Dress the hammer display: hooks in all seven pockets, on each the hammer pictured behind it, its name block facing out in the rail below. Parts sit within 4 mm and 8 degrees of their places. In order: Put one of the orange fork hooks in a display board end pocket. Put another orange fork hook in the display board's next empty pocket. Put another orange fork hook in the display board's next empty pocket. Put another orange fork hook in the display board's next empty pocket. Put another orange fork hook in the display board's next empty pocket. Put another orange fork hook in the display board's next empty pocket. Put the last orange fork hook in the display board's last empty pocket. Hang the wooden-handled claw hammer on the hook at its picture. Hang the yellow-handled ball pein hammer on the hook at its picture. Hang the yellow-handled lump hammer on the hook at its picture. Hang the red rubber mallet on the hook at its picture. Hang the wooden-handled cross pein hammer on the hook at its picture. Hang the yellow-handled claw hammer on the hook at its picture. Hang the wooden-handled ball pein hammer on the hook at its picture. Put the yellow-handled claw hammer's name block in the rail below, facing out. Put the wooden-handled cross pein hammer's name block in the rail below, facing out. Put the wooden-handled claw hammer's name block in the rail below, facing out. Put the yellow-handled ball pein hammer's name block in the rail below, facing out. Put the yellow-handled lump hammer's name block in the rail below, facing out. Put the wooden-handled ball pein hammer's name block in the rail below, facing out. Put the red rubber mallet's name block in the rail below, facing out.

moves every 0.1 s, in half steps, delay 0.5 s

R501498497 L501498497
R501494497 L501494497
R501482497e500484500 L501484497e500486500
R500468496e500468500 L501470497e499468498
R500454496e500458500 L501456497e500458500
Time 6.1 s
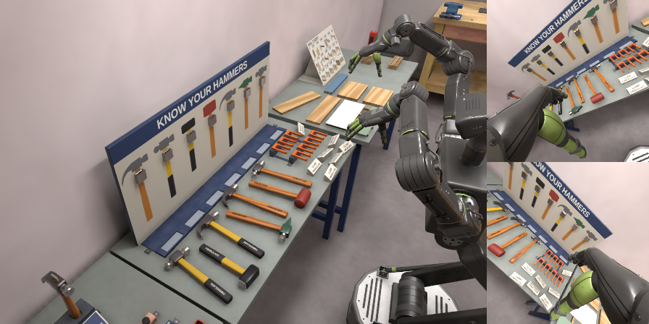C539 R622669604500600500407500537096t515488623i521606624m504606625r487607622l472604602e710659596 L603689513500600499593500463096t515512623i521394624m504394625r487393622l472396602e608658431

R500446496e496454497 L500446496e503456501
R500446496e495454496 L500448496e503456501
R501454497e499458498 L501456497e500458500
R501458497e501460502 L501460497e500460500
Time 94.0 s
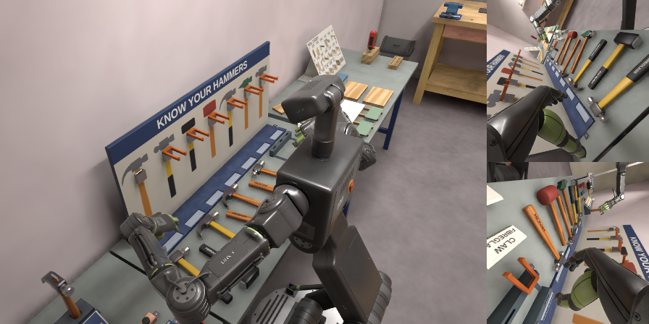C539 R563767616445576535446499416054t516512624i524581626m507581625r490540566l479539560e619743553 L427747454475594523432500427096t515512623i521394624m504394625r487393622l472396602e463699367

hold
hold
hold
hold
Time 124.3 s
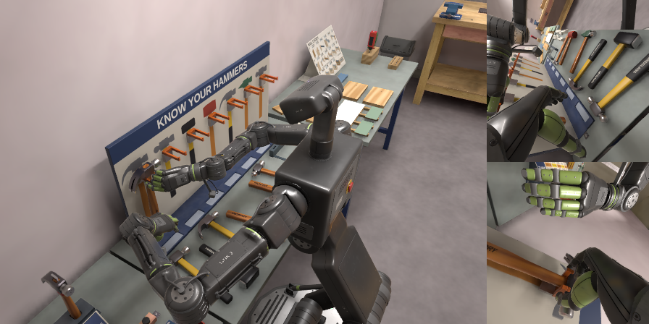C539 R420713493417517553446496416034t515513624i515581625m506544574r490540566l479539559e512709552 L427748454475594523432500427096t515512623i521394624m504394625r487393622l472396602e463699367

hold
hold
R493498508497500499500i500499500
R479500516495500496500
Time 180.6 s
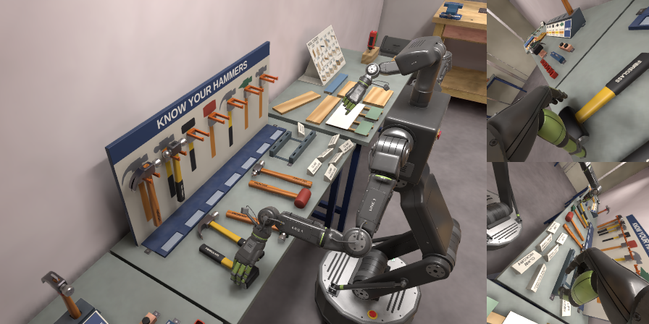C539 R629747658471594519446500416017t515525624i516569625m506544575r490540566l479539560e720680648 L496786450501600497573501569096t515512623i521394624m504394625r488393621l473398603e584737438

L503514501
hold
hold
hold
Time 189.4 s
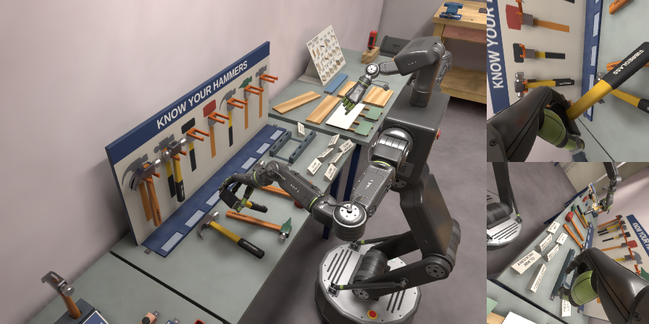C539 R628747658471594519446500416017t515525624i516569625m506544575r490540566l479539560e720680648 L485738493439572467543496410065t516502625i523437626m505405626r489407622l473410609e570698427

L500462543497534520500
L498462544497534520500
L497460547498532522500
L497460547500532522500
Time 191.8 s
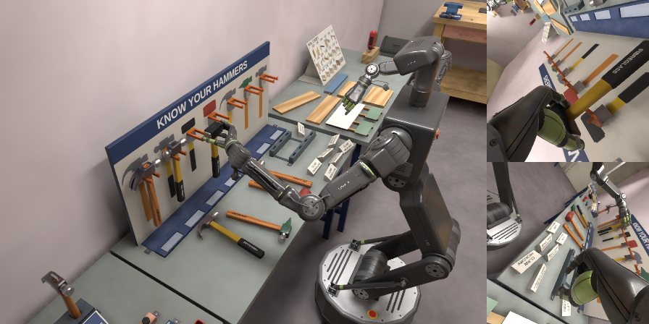C539 R629748658471594519446500416017t515525624i516569625m506544575r490540566l479539560e720680647 L467706551417500556444486418066t516502625i522437626m504405626r489407622l473409609e551724464

Li497518493r499506500
hold
L505490497
L505488497
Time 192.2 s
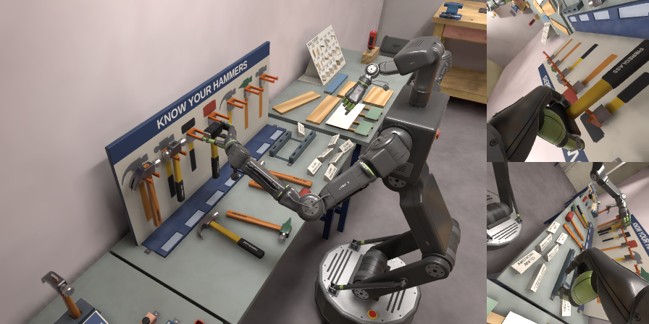C539 R628748658471594519446500416017t515525624i516569625m506544575r490540566l479539560e720680647 L466707551417501556444485418066t516502625i523437626m505405626r488407622l474410609e551723464

hold
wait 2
L489490506501500497500
L475486513
L467486519499500498500i499518494l501501500
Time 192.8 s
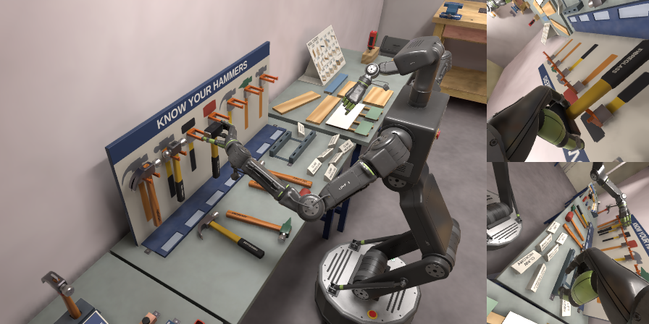C539 R628748658471594519446500416017t515525624i516569625m506544575r490540566l479539560e720680647 L467706551417500556444485418066t516502625i521436626m504405626r488407622l473409609e551723464

L468490521499500498500
L468490521
L471488522l501502501
L470488520
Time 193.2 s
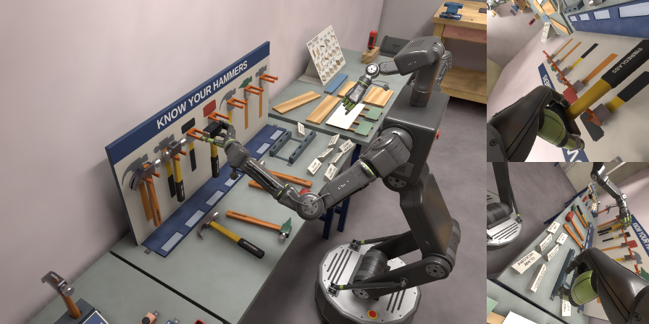C539 R629747658471594519446500416017t515525624i516569625m506544575r490540566l479539560e720680647 L464705552417501556444486418066t516502625i521436626m504405626r488407622l473409609e549722467

L473490518
L482496514t494476501r500506500l502500500
L493500508
L499498503
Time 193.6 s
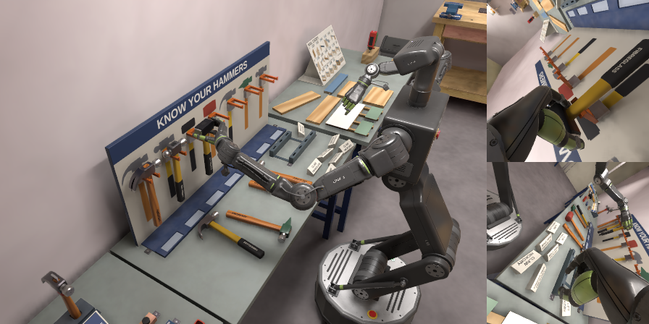C539 R628748658471594519446500416017t515525624i516569625m506544575r490540566l479539560e720680647 L455705557417502556444486418065t516501625i522436626m504405626r488407622l473410609e545719477

hold
hold
hold
Li500499499l502500500
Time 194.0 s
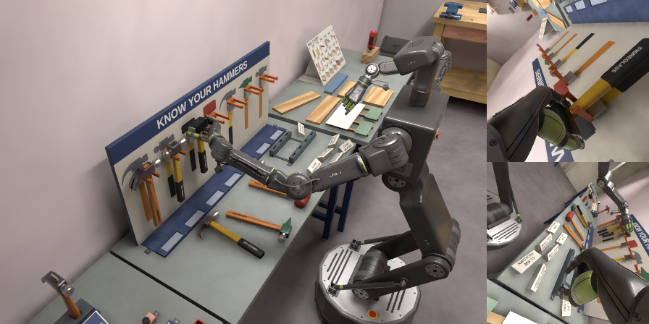C539 R628748658471594519446500416017t515525624i516569625m506544575r490540566l479539560e720680647 L451706560417502556444486418066t516501625i522436626m504405626r488407622l473409609e543716484

Li500489501
Li499487501
Lt492480501i498487501m499514500r500509501l502502501
Li498487501r500511501
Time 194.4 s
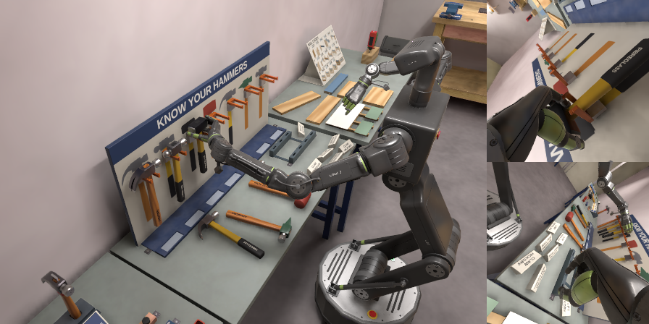C539 R629748658471594519446500416017t515525624i516569625m506544575r490540566l479539560e720680647 L451706560417502556444486418066t516501625i522436626m504405626r488407622l473409608e542716484

Lt491483500i498487500l503503501
Lt490483500i499487500m500517499
Li500487500
hold
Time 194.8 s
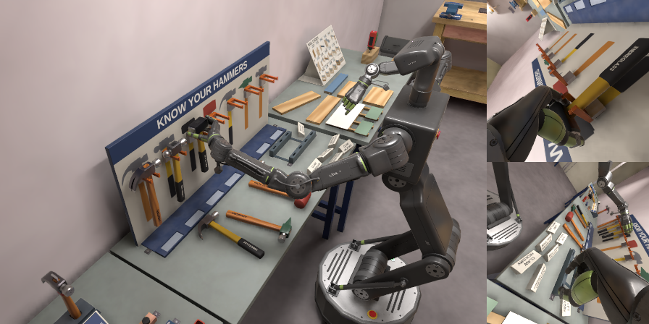C539 R628748658471594519446500416017t515525624i516569625m506544575r490540566l479539560e720680647 L450706560417502556444486418066t517497626i521429627m503401626r488404622l472407608e542716484

Li504487499
Li504488498
Li502493499
Li500499500
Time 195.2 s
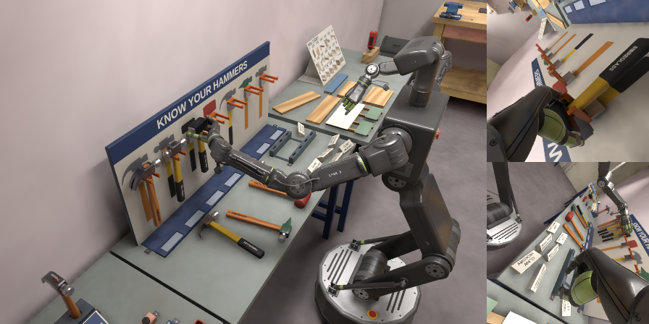C539 R628748658471594519446500416017t515525624i516569625m506544575r490540566l479539560e720680647 L450707561417502556444486418073t517498626i521417628m503402626r488404622l472407608e542716484

hold
L504496498501500502500i499502500
L503506496504502507500
L502514495504502507500
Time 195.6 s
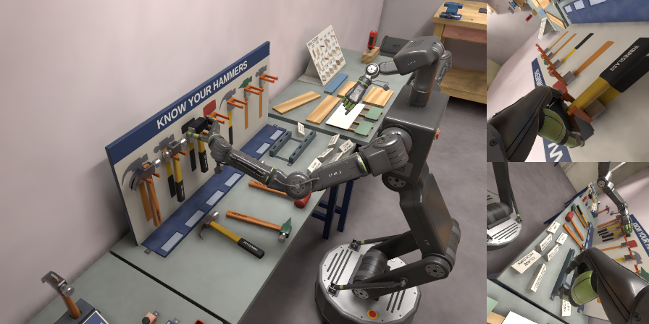C539 R629748658471594519446500416017t515525624i516569625m506544575r490540566l479539560e720680647 L450706560417502556444486418081t517498626i524402626m504402626r488404622l473407608e543716484

L503512496500502504500
L504502500
L504498500
L504496500
hold
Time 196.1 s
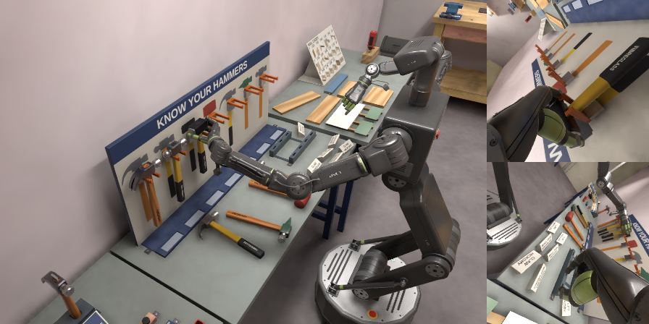C539 R629748658471594519446500416017t515525624i516569625m506544575r490540566l479539560e720680647 L450709560418498557444485418080t517498626i523405626m504402626r488404622l473407608e543718485

hold
hold
hold
hold
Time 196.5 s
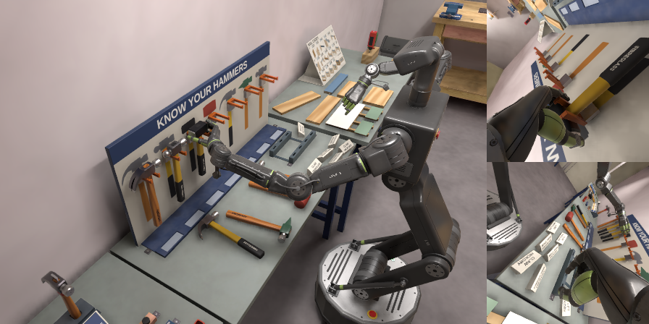C539 R629748658471594519446500416017t515525624i516569625m506544575r490540566l479539560e720680647 L450711560418497557444484419080t517498626i523405626m504402626r488404622l473407608e543719485

L504494498
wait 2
L504498500t495491501m500508500r500505501l501501500
L504496500t501500500m500500501r501500500l501500500
Lt500502500i500498500m500498500r500498500l500498499
L504496498500500500500t499502500i500495500m500496500r500496500
Lt497506499i500494499m500493499r499494500l500494497
L505500497t495508498i499494499r499493500l499487493
L517500489t495508497i498495498r499493500l499486492
L530500480t496507498l499491495e512518458
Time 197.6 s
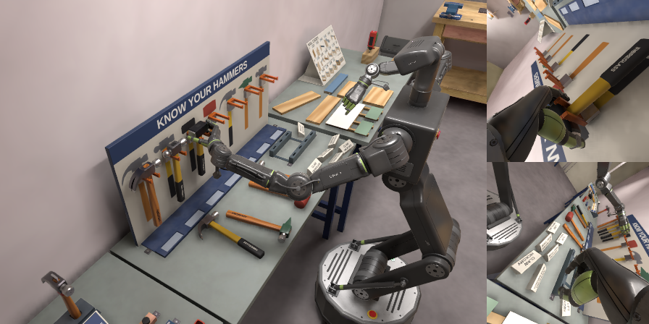C539 R629748658471594519446500416017t515525624i516569625m506544575r490540566l479539560e720680647 L450710560418497557444484419084t519502626i523404626m504401626r489403622l473407608e543719485

L542500472t499503499i499497499l499496498
L546500467t501500500
L542498472
L532498479
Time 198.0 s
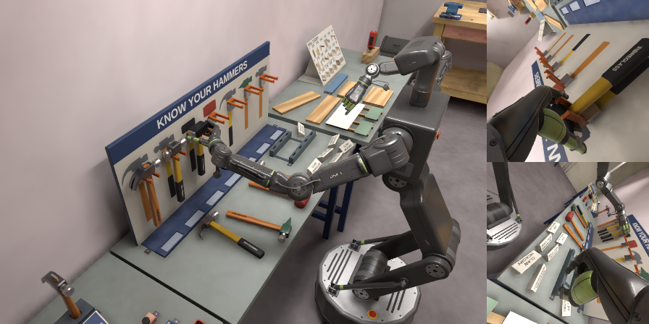C539 R629748658471594519446500416017t515525624i516569625m506544575r490540566l479539560e720680647 L452710560418497557444484419096t515510624i522397625m504394625r487395622l473399604e544720484

L520500487
L513498491
L508498494
hold
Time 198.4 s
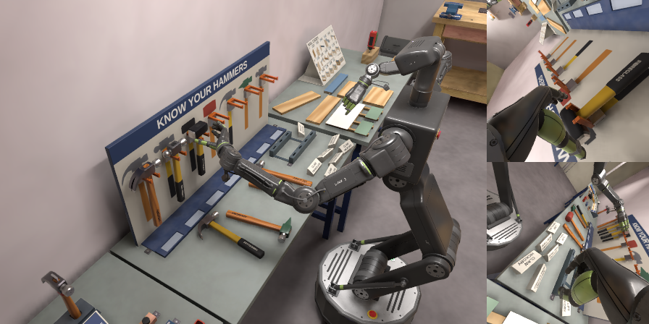C539 R629747658471594519446500416017t515525624i516569625m506544575r490540566l479539560e720680648 L461710554418498557444484419096t515512623i521395624m504394625r487393622l472396602e549725472

L503498496
hold
hold
hold
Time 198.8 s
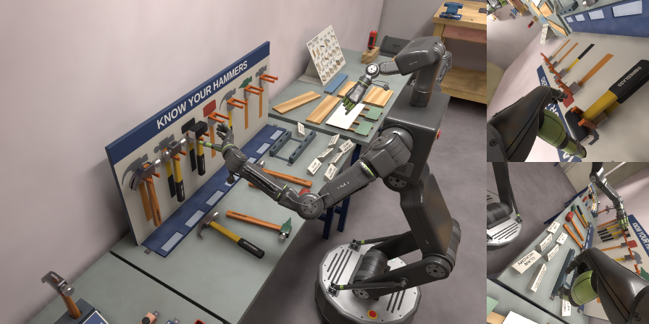C539 R629748658471594519446500416017t515525624i516569625m506544575r490540566l479539560e720680648 L464710552418498557444484419096t515512623i521394624m504394625r487393622l472395602e550726468

hold
hold
L499498498
hold
L501498497
L501498497
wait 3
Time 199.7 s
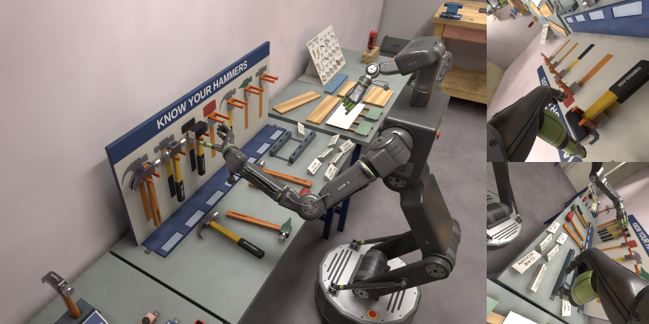C539 R629748658471594519446500416017t515525624i516569625m506544575r490540566l479539560e720680648 L464711552418498557444484419096t515512623i521394624m504394625r487393622l472395602e550726468

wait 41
L512504498497498495500
L526510498493494486500
L537514494489490479500
L549516495486488473500e506468447
L554520495487486471500e506462447
L556522496489484470500e505464457
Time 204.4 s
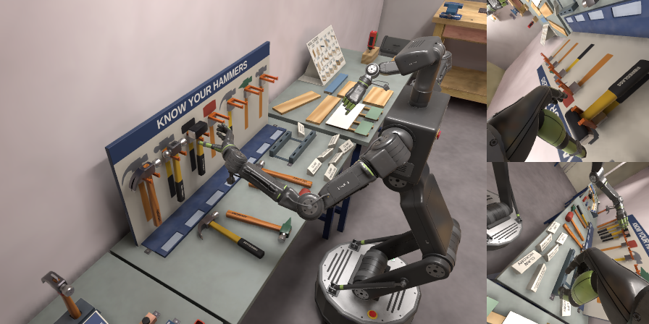C539 R629748658471594519446500416017t515525624i516569625m506544575r490540566l479539560e720680648 L465711552418499557444484419096t515512623i521394624m504394625r487393622l472395602e551726467

L557522497489480470500e503472467
L555520498491478469500
L555520496491476469500
L555520496493474470500
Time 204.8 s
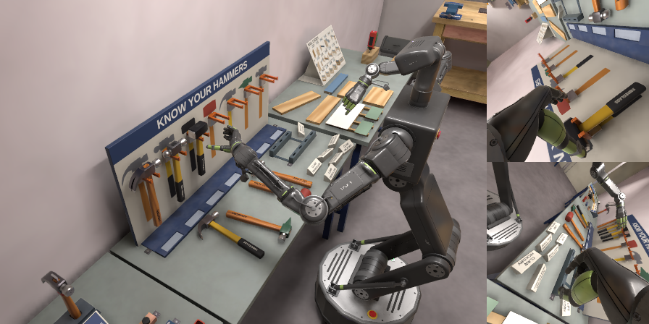C539 R629747658471594519446500416017t515525624i516569625m506544575r490540566l479539560e720680648 L474716550415520548449486415096t515512623i521394624m504394625r487393622l472395602e552720456

L551520498494474471500
L549522499497472472500
L548520497499470476500
L547520496499468476500
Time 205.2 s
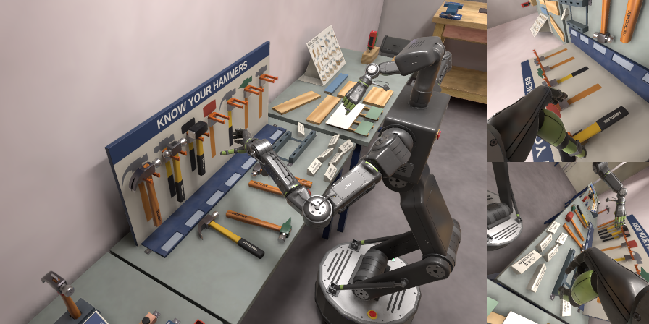C539 R629748658471594519446500416017t515525624i516569625m506544575r490540566l479539560e720681648 L486723549415543532460489409096t515512623i521394624m504394625r487393622l472395602e553716451

L546518498501468477500
L545518499501468477500
L544518498502468478500
L542518498504466482500
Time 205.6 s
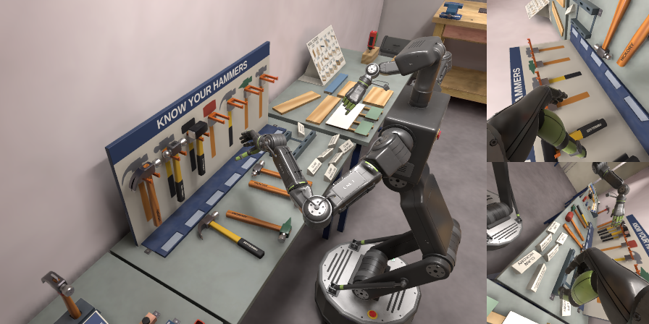C539 R629748658471594519446500416017t515525624i516569625m506544575r490540566l479539560e720681648 L497728548421559513478492403096t515512623i521394624m504394625r487393622l472395602e553718452

L539520498504466482500
L539518498504466482500
L539516498505464484500
L538518499506464486500
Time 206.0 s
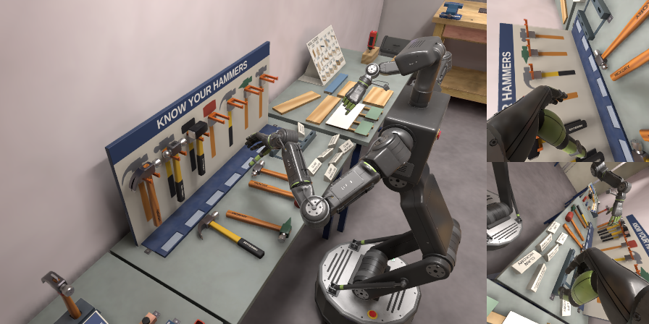C539 R629748658471594519446500416017t515525624i516569625m506544575r490540566l479539560e720681648 L507733548431572495501495400096t515512623i521394624m504394625r487393622l472395602e552722457

L535518498507464487500
L535516498508464489500
L534516496508464489500
L534518496508464489500
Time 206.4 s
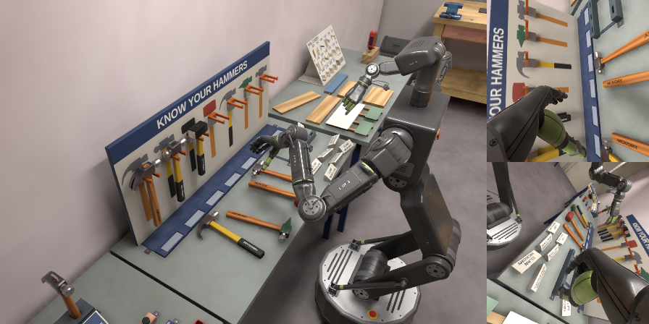C539 R629748658471594519446500416017t515525624i516569625m506544575r490540566l479539560e720681648 L516737547444580481527496404096t515512623i521394624m504394625r487393622l472395602e552727464

L532518497508464489500
L532516497507464492500
L530516498508464494500
L530516498508464494500e511518530
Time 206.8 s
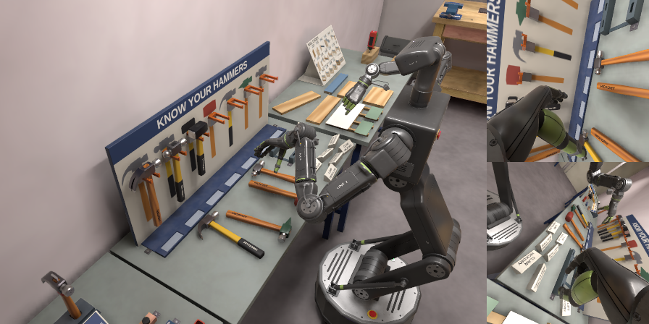C539 R629748658471594519446500416017t515525624i516569625m506544575r490540566l479539560e720681648 L523742546458586472552498414096t515512623i521394624m504394625r487393622l472395602e554733471

L530514500509464495500e472464508
L528514501509464495500e433402488
L525514496509464495500e427380493
L524516494509462495500e443390512
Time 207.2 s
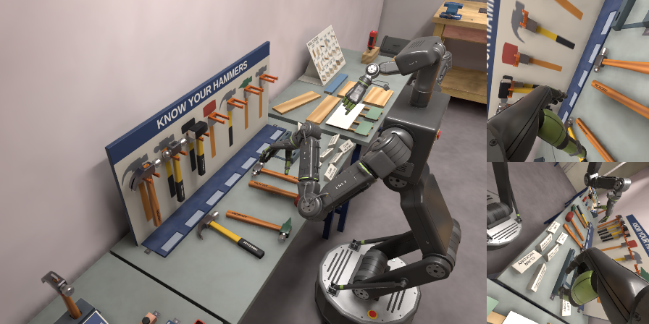C539 R629748658471594519446500416017t515525624i516569625m506544575r490540566l479539560e720681648 L531746546472591468573499432096t515512623i521394624m504394625r487393622l472395602e556738478

L525516496509462495500e457406522
L526516498510460497500e469420532
L528516497510460497500e479436538
L526516498508462498500e485452537
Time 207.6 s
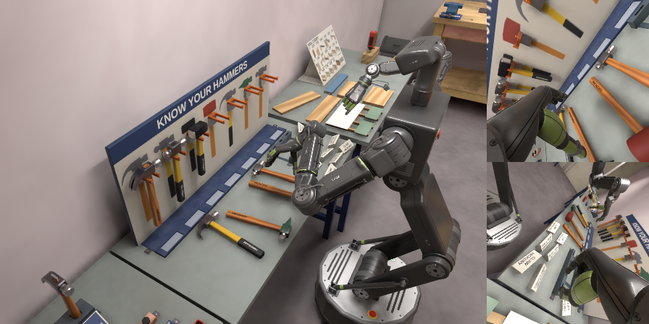C539 R629748658471594519446500416017t515525624i516569625m506544575r490540566l479539560e720680648 L537750547483593468588500453096t515512623i521394624m504394625r487393622l472395602e546723479

L523516497508462498500e492460540
L524516499509462500500e494466541
L522518500507462501500e497480538
L522518500507460501500e500486538
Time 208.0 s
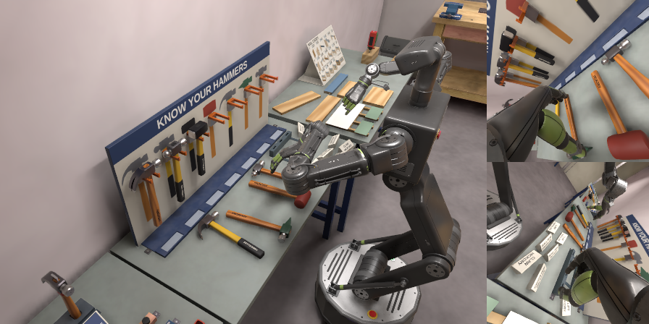C539 R629748658471594519446500416017t515525624i516569625m506544575r490540566l479539560e720680648 L543754546494595471598500481096t515512623i521394624m504394625r487393622l472395602e539706485

L522518500506460499500e501488538
L521520501506462499500e502488535
L519520502505462502500e501484533
L516520501505462502500e503478537
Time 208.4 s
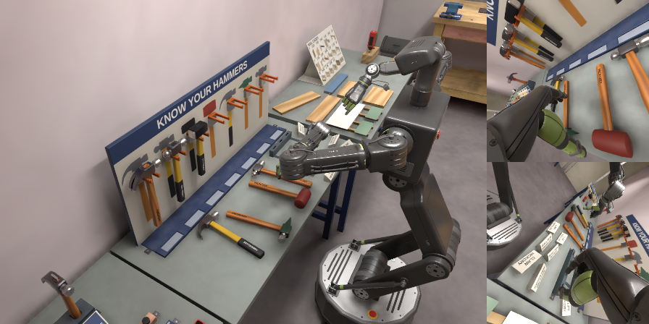C539 R629748658471594519446500416017t515525624i516569625m506544575r490540566l479539560e720680648 L548758546502597475600501509096t515512623i521394624m504394625r487393622l472395602e538699493

L514522502505462502500e503482532
L512522501504462503500e504480534
L509522500504462503500e506480533
L507524501504464503500e507484530
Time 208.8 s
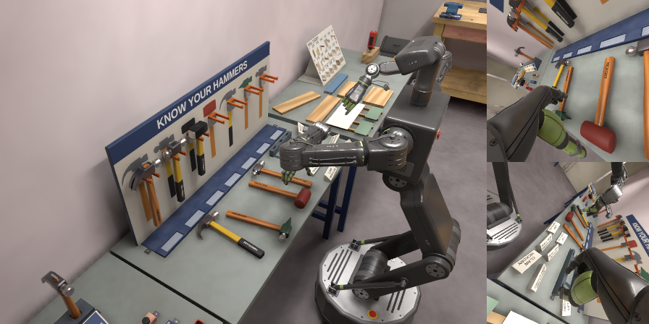C539 R629747658471594519446500416017t515525624i516569625m506544575r490540566l479539560e720680648 L553763547508598481593500538096t515512623i521394624m504394625r487393622l472395602e538696501

L503528501504468503500e506490524
L502538499503474501500e506508520
L501540497502482499500
L501540497500492500500
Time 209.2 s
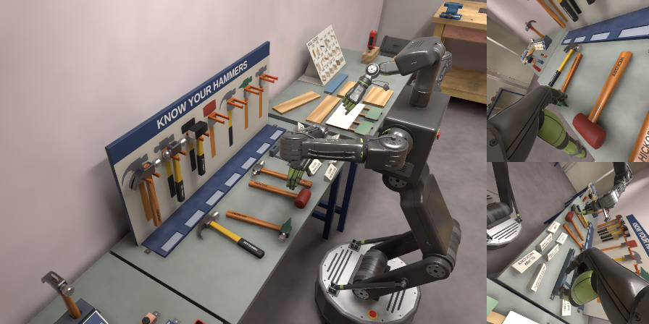C539 R629748658471594519446500416017t515525624i516569625m506544575r490540566l479539560e720681647 L555768547510598486578501563096t515512623i521394624m504394625r487393622l472395602e539692508

L501526497
hold
hold
hold
